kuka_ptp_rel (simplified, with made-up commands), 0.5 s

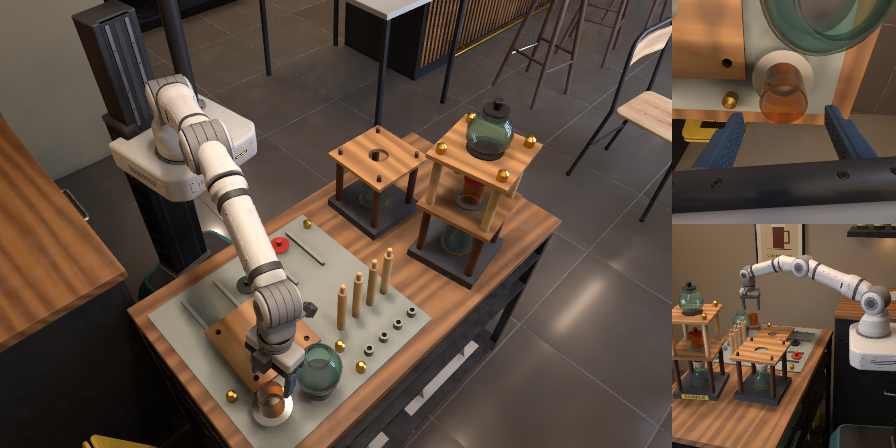R joints 26 68 40 -10 67 -112, 736 -362 147, 0 -18 -98, 100 -1 0, 74. Torso joints 545. Camera 1094 -644 1082, -40 55 -73, 79 61 2

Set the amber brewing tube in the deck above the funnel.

PTP_REL {A1 0.68, A2 5.69, A3 -2.81, A4 -0.17, A5 -2.94, A6 -0.63}
